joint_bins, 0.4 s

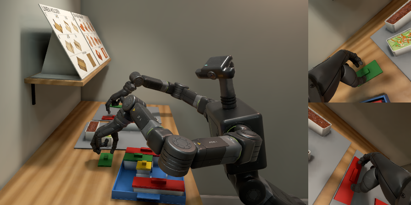R joints 117 65 -86 92 78 -71 28, 613 -382 904, 1 0 -100, 100 -1 1, 68, tips 15 5 124, 23 88 125, 7 89 125, -10 40 66, -22 39 60. L joints 111 36 -80 101 64 -86 63, 605 124 895, 1 0 -100, -100 0 -1, 35, tips 15 -22 125, 24 -72 125, 6 -72 125, -10 -40 66, -21 -39 59. Torso joints 125. Base. Camera 475 1121 1365, -5 -97 -25, -100 3 7

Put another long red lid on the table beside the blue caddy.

122 130 127 131 124 133 131 149 128 133 128 128 122 128 128 124 129 128 128 128 128 128 128 122 128 125 133 121 128 138 65 128 123 128 128 131 128 128 132 128 128 128 128 128 128 128 128 128 128 128
